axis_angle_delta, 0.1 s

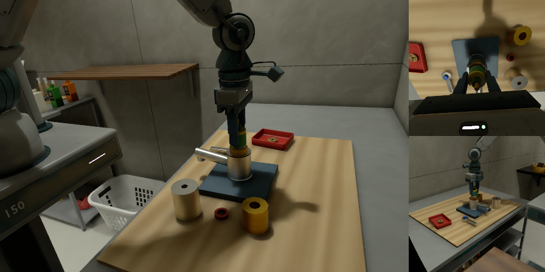R 486 275 142, -1 0 -100, 2 -100 0, 39. Base. Camera 681 -249 392, -43 81 -40, 90 43 -10

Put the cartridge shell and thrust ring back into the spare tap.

position: 0.0 -0.1 -0.2; gripper: 3.3
base: 0.0 0.0 0.0
